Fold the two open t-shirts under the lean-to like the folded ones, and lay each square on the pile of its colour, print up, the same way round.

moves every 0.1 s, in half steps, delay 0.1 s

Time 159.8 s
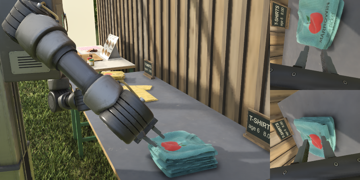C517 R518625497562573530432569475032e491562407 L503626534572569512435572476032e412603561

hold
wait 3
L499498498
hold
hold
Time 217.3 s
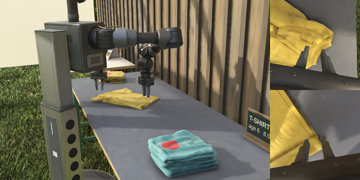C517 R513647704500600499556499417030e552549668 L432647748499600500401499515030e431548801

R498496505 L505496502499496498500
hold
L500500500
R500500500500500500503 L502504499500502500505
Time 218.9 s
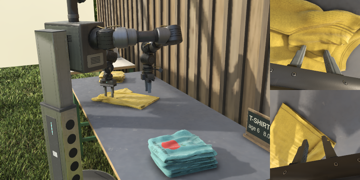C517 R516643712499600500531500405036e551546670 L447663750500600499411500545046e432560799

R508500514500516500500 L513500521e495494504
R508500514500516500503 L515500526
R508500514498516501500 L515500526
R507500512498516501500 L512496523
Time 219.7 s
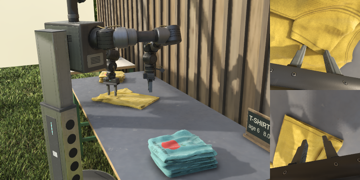C517 R520643717499600498507498400039e550547674 L452660758500600500410500544046e429555803

R508500514498516501500e498496512 L515462531499460503500
R509502516498516501503e497494514 L520460537499460503500
R509502516498514501500 L524462542500460500500
R507502517500514500500 L525466544500460500500
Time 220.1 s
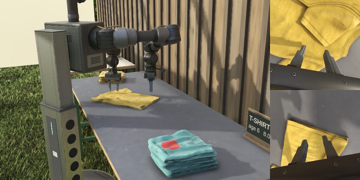C517 R521643720499600497497497400039e550546676 L455653763499600499402499521046e426551805

R507502517499516498500 L525474544498460501500
R507504517497516499500 L524482542498460501500
R508504518498516501500 L522490541499462503500
R510504518500516500500 L518498538501464502500e497494503
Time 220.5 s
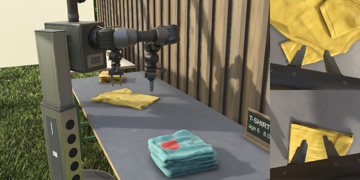C517 R523644723499600496486496401042e549547679 L460647772499600498400499492046e423547809

R510504518500516500500 L519500535501464502500
R509504516500516500503 L521500534499464503500
R507504517498516501500 L519500535499464503500
R508504518498516501500 L518500538499464503500
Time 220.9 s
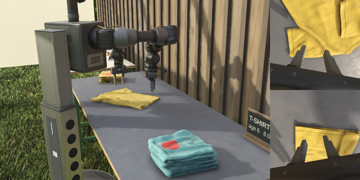C517 R525645727498600496473495404045e548548681 L465647781498600497407497464046e422547810

R509504520497516499500 L519500535501466502500
R510506519499516498500 L519502535499464503500
R508506518500516500500 L520502533499464503500
R508506518500516500500 L519502533499464503500
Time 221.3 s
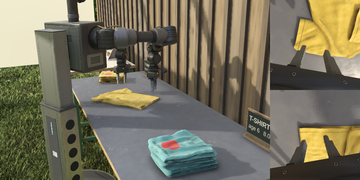C517 R527646731497600495462494408045e546549684 L469647788497600496419495441046e422549810

R509506520498516501500 L519502533501466502500
R511506521498516501500 L519502535501466502500
R509506522500516500500 L519502535500466500500
R508508518499514498500 L518502532498466501500
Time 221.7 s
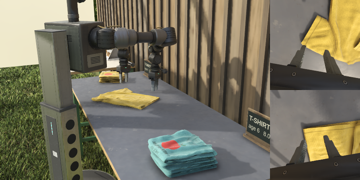C517 R529647735496600494452493413045e545551688 L473648795496600495436494423046e423551809

R505506511 L510502519499478503500
R502502504500504500500
hold
R500498500500500500500 L499500498502500499500
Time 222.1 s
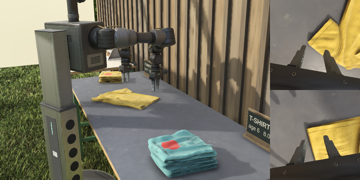C517 R530648737496600494447493416045e544552689 L475648799496600493447492416046e423552808

hold
hold
R499522503 L499522503
R499544503500500500497 L499546503
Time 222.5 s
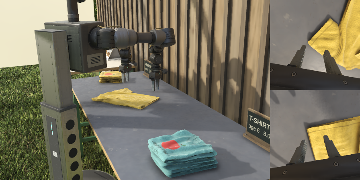C517 R530648738496600494447493415045e544553689 L475649799496600494447493415046e423553808

R499554503 L498556501
R500548504 L498550501
R499540503 L500540500
R498532501 L498532501
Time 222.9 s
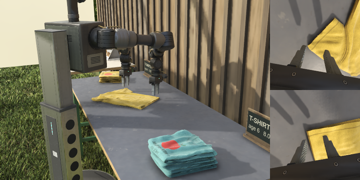C517 R529659738496600494447492415042e542559692 L474659799496600494447493416046e425560806

R498524501 L498524501e504510494
R500520500 L500518500
R500514500 L502512499
R500512500500500500493 L500510500500500500493
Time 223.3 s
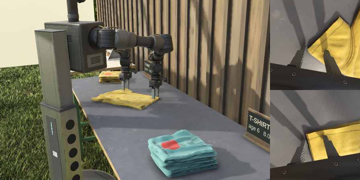C517 R529663739496600494447493415042e541562692 L474664799496600494447493416046e425562805

R498506496 L497506497
R497504493500500500487 L495502493500500500487
R494504492 L494502492
R494504492500500500493 L493502490500500500492
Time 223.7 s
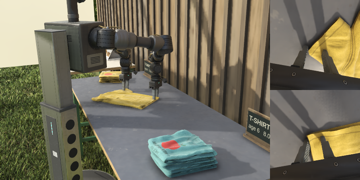C517 R529664738496600494447493415029e541563692 L474665798496600494447493415034e425563805

R493504490 L493502490
R495504489498500501495e501496502 L494502492498500501493
R496504491 L495502493
R497504493498500501494 L496502495500500500494
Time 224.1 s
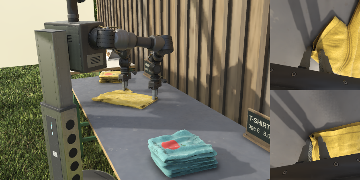C517 R528664737497600494447493415017e542563691 L473665797496600494447493416019e424563805

R497504493 L498502494
R498504494500500500497 L498502494500500500495
R497504493 L497502493
R498504494500500500497 L496504495
